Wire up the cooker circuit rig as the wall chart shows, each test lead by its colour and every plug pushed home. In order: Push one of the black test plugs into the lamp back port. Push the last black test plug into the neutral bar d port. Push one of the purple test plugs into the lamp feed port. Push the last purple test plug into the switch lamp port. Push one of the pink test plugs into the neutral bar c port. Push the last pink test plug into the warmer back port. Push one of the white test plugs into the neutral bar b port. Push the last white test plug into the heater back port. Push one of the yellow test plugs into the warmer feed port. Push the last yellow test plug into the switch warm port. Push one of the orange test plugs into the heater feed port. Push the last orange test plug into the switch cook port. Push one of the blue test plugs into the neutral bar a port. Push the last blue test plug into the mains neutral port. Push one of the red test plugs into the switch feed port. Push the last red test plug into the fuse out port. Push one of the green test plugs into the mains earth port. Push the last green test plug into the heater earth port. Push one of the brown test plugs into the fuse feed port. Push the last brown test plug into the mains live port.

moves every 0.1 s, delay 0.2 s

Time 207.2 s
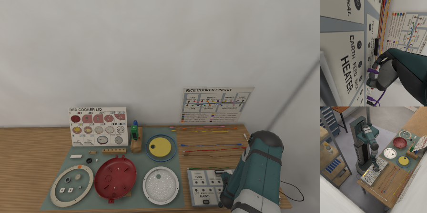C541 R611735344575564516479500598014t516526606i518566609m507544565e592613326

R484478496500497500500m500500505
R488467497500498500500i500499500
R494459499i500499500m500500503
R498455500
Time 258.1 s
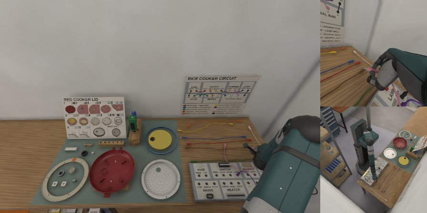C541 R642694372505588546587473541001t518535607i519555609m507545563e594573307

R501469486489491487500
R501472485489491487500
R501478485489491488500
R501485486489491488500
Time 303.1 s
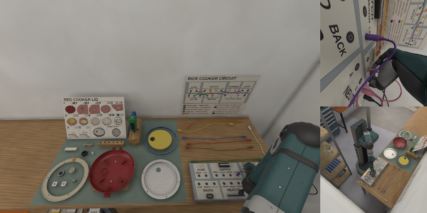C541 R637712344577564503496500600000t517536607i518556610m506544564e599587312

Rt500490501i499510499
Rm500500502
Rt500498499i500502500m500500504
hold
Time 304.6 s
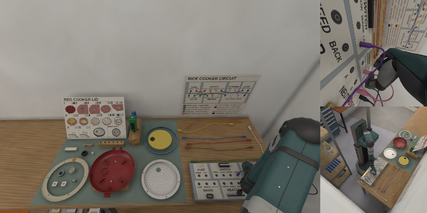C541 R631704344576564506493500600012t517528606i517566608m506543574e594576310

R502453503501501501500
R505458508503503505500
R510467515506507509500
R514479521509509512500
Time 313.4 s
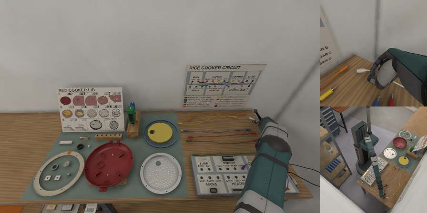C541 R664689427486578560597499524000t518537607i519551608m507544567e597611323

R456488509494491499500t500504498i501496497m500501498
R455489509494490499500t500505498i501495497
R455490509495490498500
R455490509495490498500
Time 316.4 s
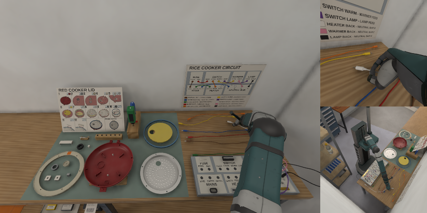C541 R632699422479593530583500556000t518537607i519551608m507545565e586598326

R505508493499500499500t499501498i500500498m500500502
Rt499495501i499509500m500499505
Rt499491500i498514500m499499507
R500500500t499491500i498513500m499499506
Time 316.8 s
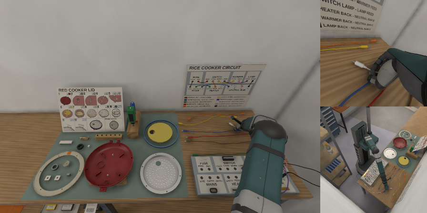C541 R634703419481594528582500557000t518537606i519553607m507544567e588599326

Rt500494500i499508500m500500505
Rt500498500m500500502
Rm500500502
hold
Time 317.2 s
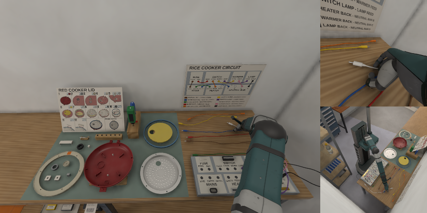C541 R634703419481594528582500557012t517528607i517566608m506543574e588599326

hold
R500498500
R500490500
R499481499501501501500
R495475496503503502500
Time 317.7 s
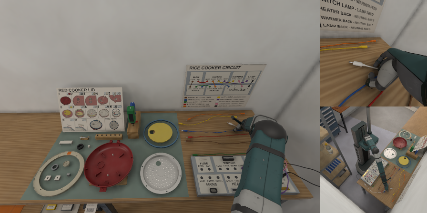C541 R634702419480594528582500557012t518528607i517566608m506543575e588598326

R492475493505505503500
R493481494505505503500
R495488496503504503500
R497495498
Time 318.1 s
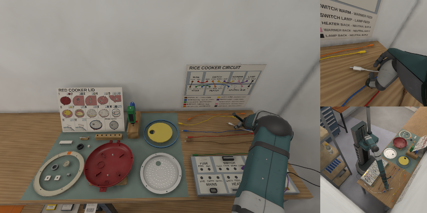C541 R632692418480592534585499553012t518528607i517566608m506543575e586588323

hold
R499500500500500500500
hold
hold
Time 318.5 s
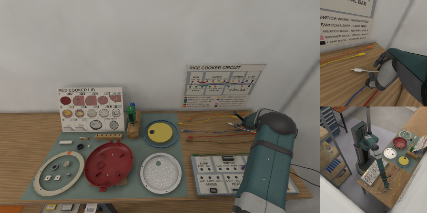C541 R631690417479591536586500551012t518528607i517566608m506543575e585587323

R500500501498498499500
R500500504496495497500
R500500507494492495500
R499499508493489494500
R499499509492488493500
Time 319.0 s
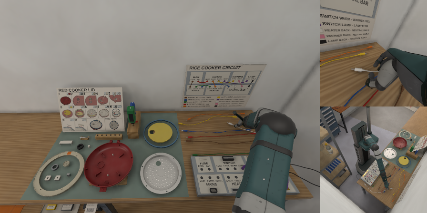C541 R631690418479592532584500555012t517528607i517566608m506543575e585588323

R499499509492488493500
R499500508493489494500
R499500506495491495500
R499500504496494497500
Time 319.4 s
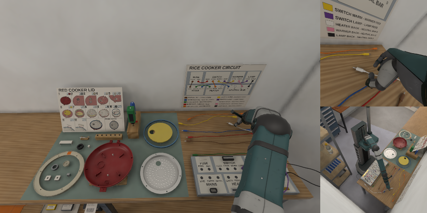C541 R631690421484597518573499568012t517528607i517566608m506543575e585592325

R500499503497496498500
hold
R500500501
hold
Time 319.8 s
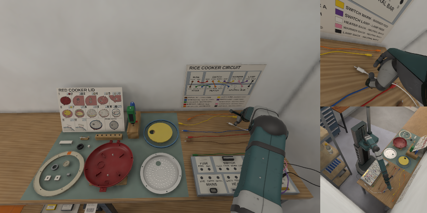C541 R631690422487598512567500574012t517528607i517566608m506543575e585594326

hold
hold
R496507506499496498500
R492516512498493497500
R490524515497491496500
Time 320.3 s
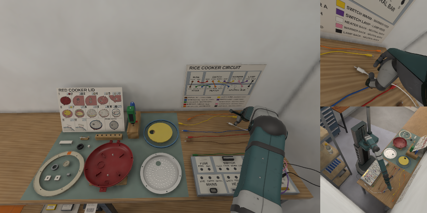C541 R631690423487598512567500575012t517528607i517566608m506543575e585595327

R490526513497492496500
R494521508499495498500
R498514503
R500507500
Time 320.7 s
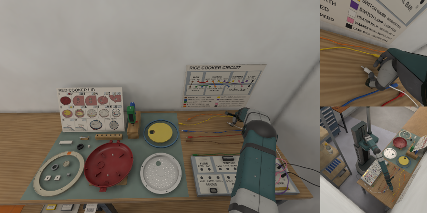C541 R627700428491599506557500582012t517528607i517566608m506543575e584606330

R499503500500500500500
hold
Rt500505500i500495500
hold
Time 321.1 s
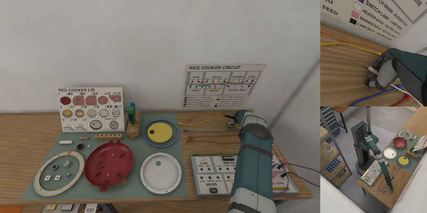C541 R627703428491599506557500582012t517528607i517566608m506543575e584608330

Ri500495500
Ri501495500
Ri501495500
Rt500501500i501495500
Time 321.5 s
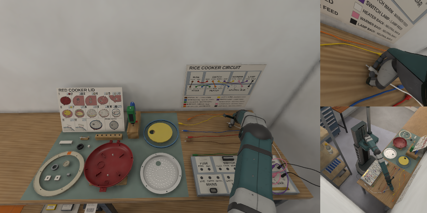C541 R627703428491599506557500582005t518533607i518562608m506543575e584608330

Rt500502500i500495500
Rt500503500i500495500
Rt500500499i500499499m500500499
Rt500501498i500498498m500500497
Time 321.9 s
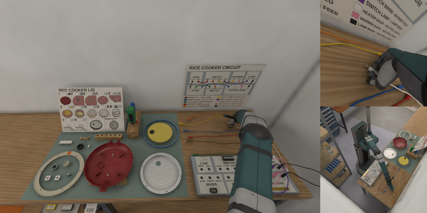C541 R627703428491599506557500582001t517534607i518557609m506543575e584608330

hold
Rt501503499i501497499m500500497
Rm500500497
Rm500500497
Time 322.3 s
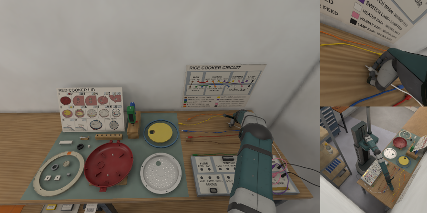C541 R627703428491599506557500582000t517534606i519556608m506543572e584608330

hold
hold
hold
R500500500501503502500
R500500500503507504500
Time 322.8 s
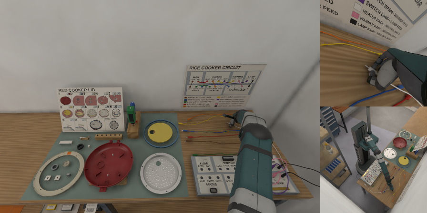C541 R627703428491599506557500582000t518534606i519556608m506543569e584608330

R501500499505510506500
R501501499507513507500
R500501499508514508500
R500501499509514509500
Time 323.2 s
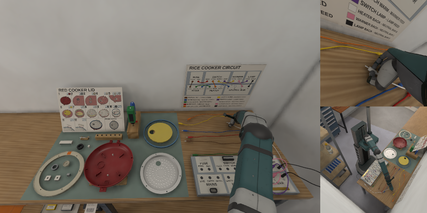C541 R627703429486598512566500576000t518534606i519556608m506543569e584606330

R500501499509514508500
R500501499510513508500
R500501499511513508500
R500502499511513508500
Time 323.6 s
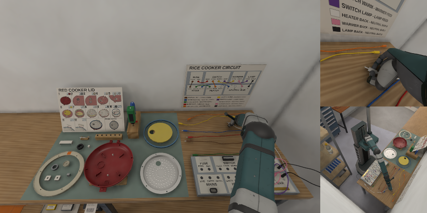C541 R627703429478593529580500561000t518534606i519556608m506543569e584604329

R500502499512512507500
R499502500513511507500
R499502500513510506500
R499502500513509506500
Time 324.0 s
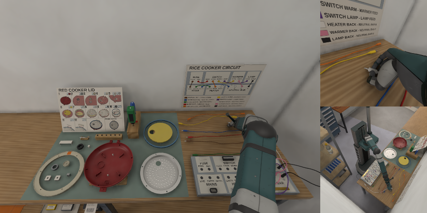C541 R627703429476584548589500545000t518534606i519556608m506543569e584603329

R500502500510507504500
R500502500507504503500
hold
hold
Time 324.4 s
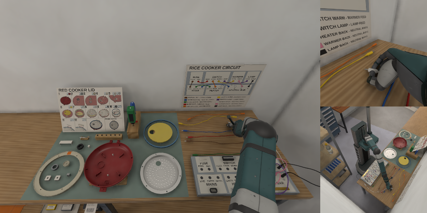C541 R627703430476573564594500535000t518534606i519556608m506543569e584604329

hold
R500501500500500500500t501508497i501493496
Rt501515492i502486491m500501499
Rt503521487i504481486m500501498
Rt503522487i504480486m500500497
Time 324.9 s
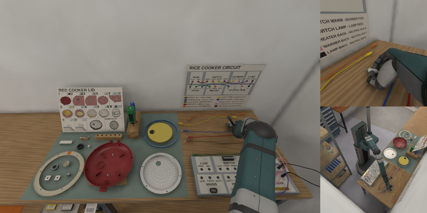C541 R627703430476572565594500534000t518534607i519556608m506543569e584604329

Rm500500497
Rm500500497
Ri505480485
hold
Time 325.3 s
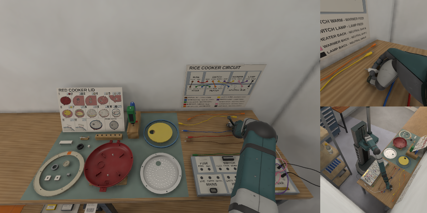C541 R627702430476572565594500534000t518535607i518556609m506544565e584604329

Rm500501499
hold
hold
R499500500
R499491500500499499500
